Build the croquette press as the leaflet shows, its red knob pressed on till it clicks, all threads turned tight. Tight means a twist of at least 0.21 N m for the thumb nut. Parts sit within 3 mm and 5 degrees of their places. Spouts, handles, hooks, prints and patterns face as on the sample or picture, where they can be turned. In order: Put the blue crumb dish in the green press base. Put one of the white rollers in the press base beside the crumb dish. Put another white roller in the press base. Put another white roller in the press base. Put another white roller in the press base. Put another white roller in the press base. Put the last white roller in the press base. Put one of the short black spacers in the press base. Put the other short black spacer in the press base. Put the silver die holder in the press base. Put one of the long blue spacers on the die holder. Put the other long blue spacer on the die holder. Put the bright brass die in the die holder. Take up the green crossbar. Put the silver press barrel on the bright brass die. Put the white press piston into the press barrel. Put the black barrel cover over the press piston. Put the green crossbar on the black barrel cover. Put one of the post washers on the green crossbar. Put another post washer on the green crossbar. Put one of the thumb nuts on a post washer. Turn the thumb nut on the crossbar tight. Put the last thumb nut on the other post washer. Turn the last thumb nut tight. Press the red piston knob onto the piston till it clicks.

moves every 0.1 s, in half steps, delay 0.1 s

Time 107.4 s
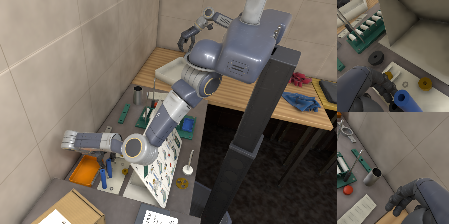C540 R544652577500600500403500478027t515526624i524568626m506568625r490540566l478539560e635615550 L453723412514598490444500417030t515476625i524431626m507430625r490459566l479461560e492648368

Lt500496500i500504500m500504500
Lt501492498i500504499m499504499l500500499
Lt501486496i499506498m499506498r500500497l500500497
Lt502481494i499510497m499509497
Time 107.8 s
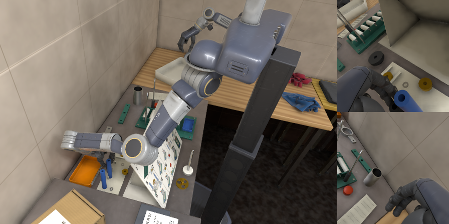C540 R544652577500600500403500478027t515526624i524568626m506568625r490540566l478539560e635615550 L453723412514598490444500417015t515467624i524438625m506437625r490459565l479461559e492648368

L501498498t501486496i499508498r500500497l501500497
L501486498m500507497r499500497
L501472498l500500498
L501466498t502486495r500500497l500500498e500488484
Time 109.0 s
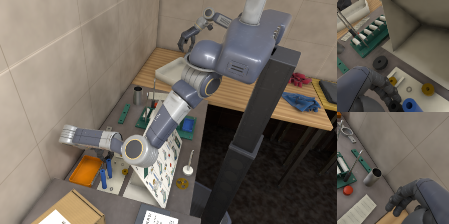C540 R544652577500600500403500478027t515526624i524568626m506568625r490540566l478539560e635615550 L453715413514598490444500417012t515465624i523439625m506438625r490458557l478459551e493646364

L527432552
L534428568501498498500e497494497
L538430576e489494504
L538430576503500500500e485494511
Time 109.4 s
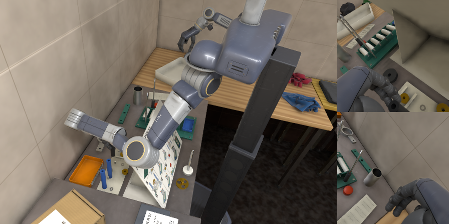C540 R544652577500600500403500478027t515526624i524568626m506568625r490540566l478539560e635615550 L459700425515598491445500417012t515465624i523439625m506438625r490458556l478459551e492645363

L537430575e480494517
L535430574e474492522
L536428572e468490526
L538428573504500498500e464484530
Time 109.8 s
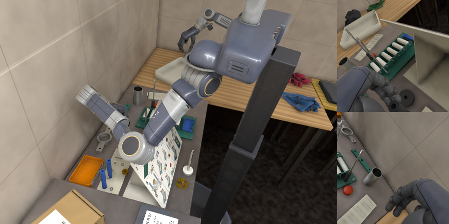C540 R544653577500600500403500478027t515526624i524568626m506568625r490540566l478539560e635615550 L467684442514599491445501417012t515465624i523439625m506438625r490458556l478459551e487643368

L537432578
L539440582
L540446583
L540448586e460478560
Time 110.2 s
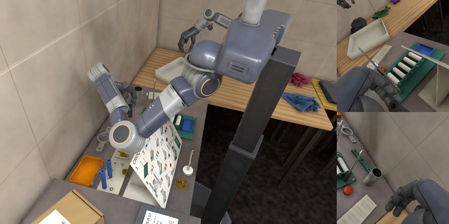C540 R544652577500600500403500478027t515526624i524568626m506568625r490540566l478539560e635615550 L476669463515599493444502417012t515465624i523439625m506438625r490458556l478459551e478639378

L542450587503498500500e462474564
L542454587504498498500e465474570
L541460589e470476577
L541470589503500500500e477478580
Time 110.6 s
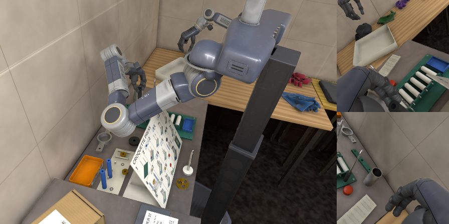C540 R544653577500600500403500478027t515526624i524568626m506568625r490540566l478539560e635615550 L484660480516599494445504417012t515465624i523439625m506438625r490458556l478459551e470633394

L532498571e491490563
L523522548
L512522520
hold
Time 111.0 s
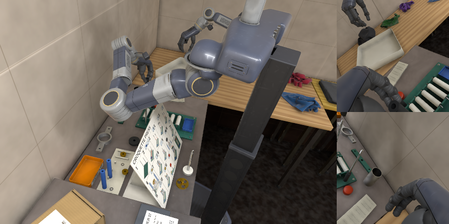C540 R544653578500600500403500478027t515526624i524568626m506568625r490540566l478539560e635615550 L491660495516599494445504417012t515465624i523439625m506438625r490458556l478459551e470632404

L499500494
hold
hold
hold
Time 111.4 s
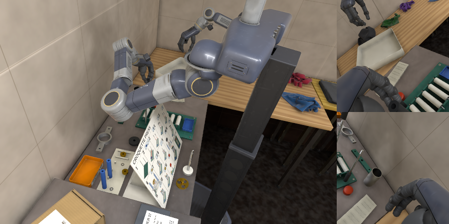C540 R544652577500600500403500478027t515526624i524568626m506568625r490540566l478539560e635615550 L490661495516599495445504417012t515465624i523439625m506438625r490458556l478459551e470633404

L503504497500500503500
L503510497501500506500
hold
hold
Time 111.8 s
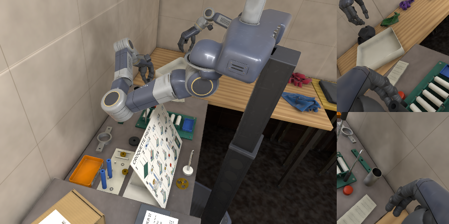C540 R544653577500600500403500478027t515526624i524568626m506568625r490540566l478539560e635615550 L491662495513599495445503417012t515465624i523439625m506438625r490458556l478459551e470633403

L501500496
hold
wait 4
L502498494
hold
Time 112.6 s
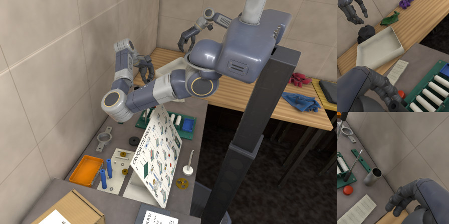C540 R544653577500600500403500478027t515526624i524568626m506568625r490540566l478539560e635615550 L491662495513599495445503417012t515465624i523439625m506438625r490458556l478459551e470633403

L501500496
hold
hold
L500500497
L500502497
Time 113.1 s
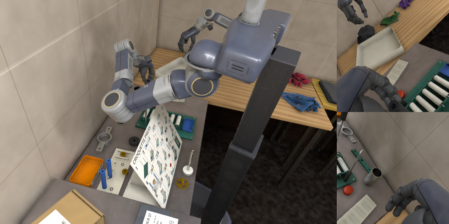C540 R544653577500600500403500478027t515526624i524568626m506568625r490540566l478539560e635615550 L491662495513599495445503417012t515465624i523439625m506438625r490458556l478459551e470633403

L500504497
L500506497
L501506496
L503508497
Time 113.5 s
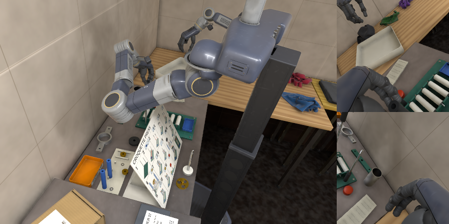C540 R544653577500600500403500478027t515526624i524568626m506568625r490540566l478539560e635615550 L490664495513599495445503417012t515465624i523439625m506438625r490458556l478459551e470634403

Lt502486495m500509496r499499499
hold
L500498497
hold
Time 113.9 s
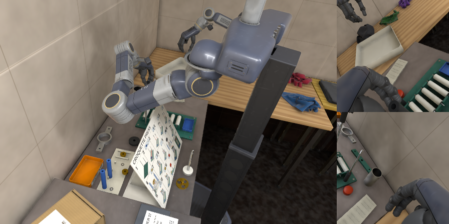C540 R544653577500600500403500478027t515526624i524568626m506568625r490540566l478539560e635615550 L491665495513599495445503417012t515466624i523440625m506438625r490457556l478458551e471634403

hold
hold
L502508494
L504518493
L502522494
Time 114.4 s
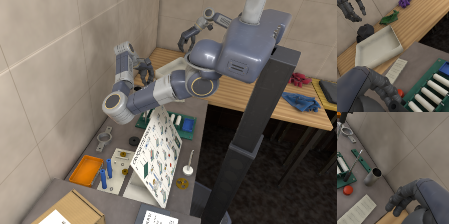C540 R544653577500600500403500478027t515526624i524568626m506568625r490540566l478539560e635615550 L491667494513599495445503417012t515466624i523440625m506439625r490457556l478458551e471636402

L501524496
L500528497
L498530499e504508498
L498534499e504508498
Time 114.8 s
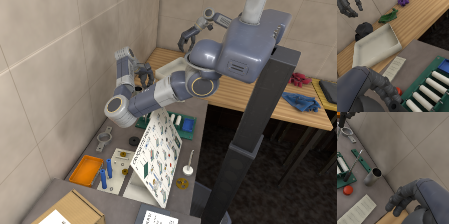C540 R544653577500600500403500478027t515526624i524568626m506568625r490540566l478539560e635615550 L491673495513599495445503417012t515466624i523440625m506439625r490457556l478458551e473638402

L500538500
L501544498497500495500
L498546499493500489500
L498548499492500485500
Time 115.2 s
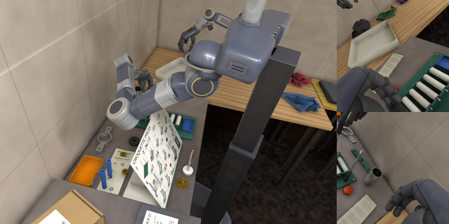C540 R544652577500600500403500478027t515526624i524568626m506568625r490540566l478539560e635615550 L490683495518598492445503416012t515466624i523440625m506439625r490457556l478458551e475642403

L498548499492500485500
L498548499490500487500
L500550497490500487500
L500552497495500491500t502485495i500507498m499508497e506506521
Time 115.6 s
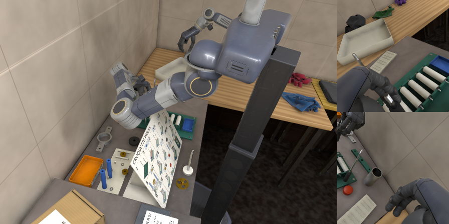C540 R544653577500600500403500478027t515526624i524568626m506568625r490540566l478539560e635615550 L490694495528595485445503416012t515466624i523440625m506439624r490457556l478458551e477645408

L500556497498500496500
L500560497
L503560497
L503560497
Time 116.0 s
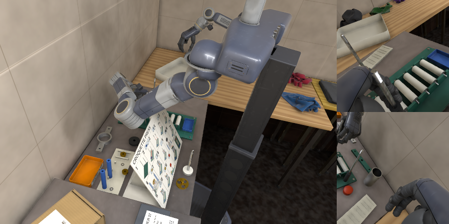C540 R544653577500600500403500478027t515526624i524568626m506568625r490540566l478539560e636615550 L490707495530594484445503416011t515466624i525440625m506439624r490457556l478458551e480648411

L500560497
L500556497
L501548496
L503532497
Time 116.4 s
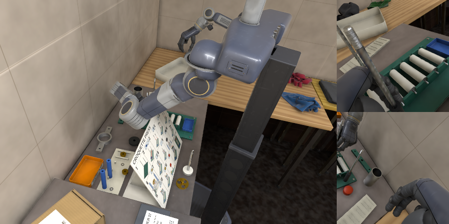C540 R544653577500600500403500478027t515526624i524568626m506568625r490540566l478539560e635615550 L490719495530594484445503416011t515466624i525440625m506439624r490457556l478458551e484651414

L501518498
L500508497
hold
hold
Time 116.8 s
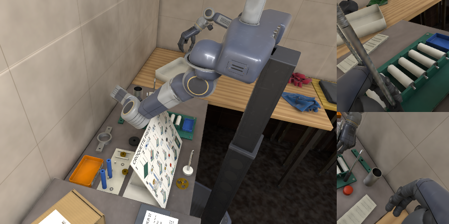C540 R544652577500600500403500478027t515526624i524568626m506568625r490540566l478539560e636615550 L490722495530594484445503416011t515466624i525440625m506439624r490457556l478458551e485651415

Lt501488496i498505498m500505498
L501496496t500496499i499502499m500502499
Lt500501500i500499500m500499500
L501494498t500502500i501498500m500498500e493492502
L501482498t500503500i501497500m500497500
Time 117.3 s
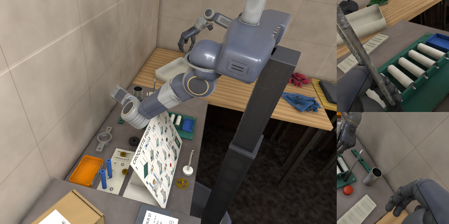C540 R544653577500600500403500478027t515526624i524568626m506568625r490540566l478539560e635615550 L490722495530594484446503416015t515468624i525438625m506437625r490457556l478458551e484651415

L500470497t500504500i500496500m500496500
L501464496t500508500i499493500m500494500r500502504l500501501
L501468496r500501504l501502505
L500480497t500505500r500502507l500501504
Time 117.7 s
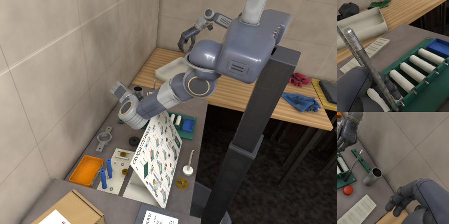C540 R544652577500600500403500478027t515526624i524568626m506568625r490540566l478539560e635615550 L490715495530594484445503416029t515475624i524431625m506431625r490459559l478460553e482649413

hold
L501498498r500499503l500500502
Lr500500502
Lr500500502l501500502
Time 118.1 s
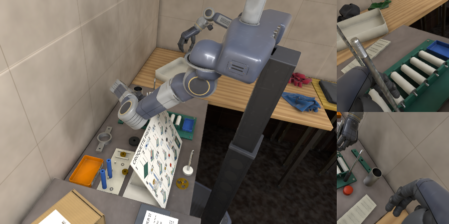C540 R544653577500600500403500478027t515526624i524568626m506568625r490540566l478539560e635615550 L490714495530594484446503416032t515477624i524430625m506430625r490459564l478460557e482649412

Lm501499500
Lr500500501l500500502e490490502
Le480478502
Ll500500501e476470504
Ll501501501e475468505
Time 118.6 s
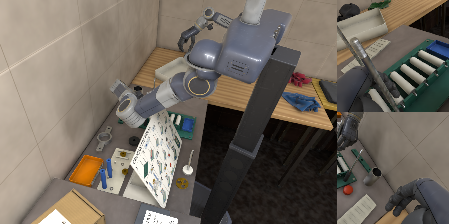C540 R544652577500600500403500478027t515526624i524568626m506568625r490540566l478539560e635615550 L490714495530594484445503416032t515477624i524430625m507429625r490459566l478460559e479645413

Le475466508
Le477466509
hold
hold
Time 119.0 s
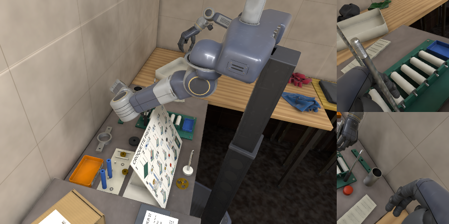C540 R544653577500600500403500478027t515526624i524568626m506568625r490540566l478539560e635615550 L490714495530594484445503416032t515477624i524430625m507429625r490460566l479461560e474639414

Le496494505
hold
hold
L500496497500498500500t500502500i500498500m500499500
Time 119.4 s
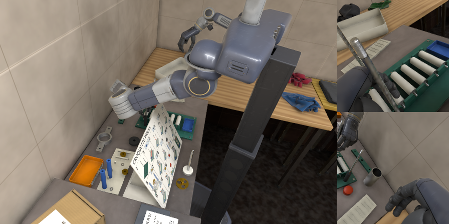C540 R544653577500600500403500478027t515526624i524568626m506568625r490540566l478539560e635615550 L490714495530594484445503416032t515477624i524430625m507429625r490460566l479461560e474638414

L495482496500486503500t500510500i500490500m500490500
L487468497502472504500t500518500i500482500m500482500
L480464496502466504500t500524500i500476500m500477500
L477468496502464504500t500519500i500482500m500482500
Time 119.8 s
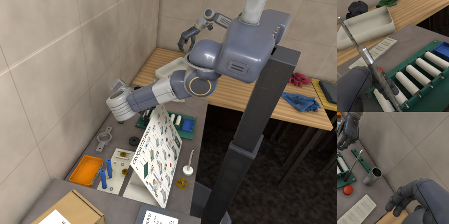C540 R544653577500600500403500478027t515526624i524568626m506568625r490540566l478539560e636615550 L488710495530595489458503409060t515490624i524415626m507415625r490460566l479461560e472636406

L474470497502462504500e488480458
L473472498502462504500
L469472500501464506500
L469474500501464506500
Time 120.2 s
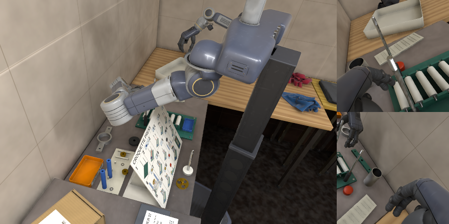C540 R544653577500600500403500478027t515526624i524568626m506568625r490540566l478539560e635615550 L481702496528596499488502401089t515505624i524402625m507401625r490460566l479461560e469631397

L469476497501464506500
L470476496499462504500e483454486
L468476494499462504500e481446492
L468478492499464504500e483448496
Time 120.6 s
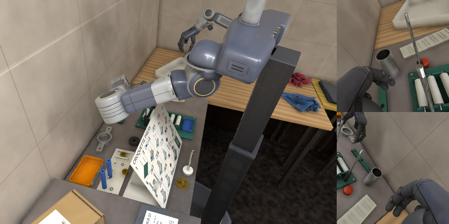C540 R544652577500600500403500478027t515526624i524568626m506568625r490540566l478539560e635615550 L473697496523597506517502401089t515505624i524402625m507401625r490460566l479461560e465622393

L467482486499464504500
L467486483499462504500
L470490477497462503500
L471496473497462503500
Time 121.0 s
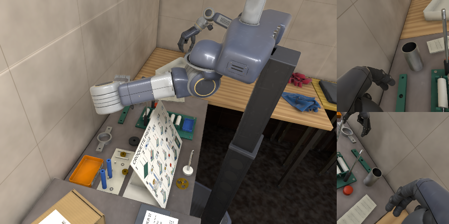C540 R544653577500600500403500478027t515526624i524568626m506568625r490540566l478539560e635615550 L467695493518598510540502408089t515505624i524402625m507401625r490460566l479461560e465617390

L473502470496462505500
L476504467496462505500
L480508465496462505500
L485512464496464505500
